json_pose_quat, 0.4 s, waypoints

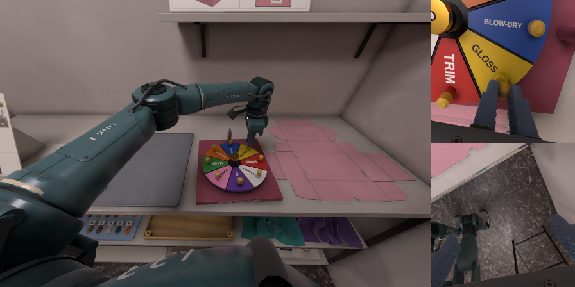R 352 -398 1052, 0 0 -100, 0 -100 0, 110. L 574 12 935, 2 0 -100, 97 23 2, 14. Base. Head 16 40. Camera 111 23 1298, 74 21 -64, 27 -96 0
{"right": {"position": [0.352, -0.398, 1.052], "rotation": [0.000, 1.000, 0.000, 0.000], "gripper": 0.110}, "left": {"position": [0.574, 0.012, 0.935], "rotation": [0.006, 0.622, 0.783, 0.005], "gripper": 0.014}, "base": [0.000, 0.000, 0.000], "head": [0.275, 0.698]}

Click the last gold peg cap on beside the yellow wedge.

{"left": {"position": [0.574, 0.012, 0.931], "rotation": [0.003, 0.623, 0.782, 0.004], "gripper": 0.000}, "base": [0.001, 0.000, 0.000]}
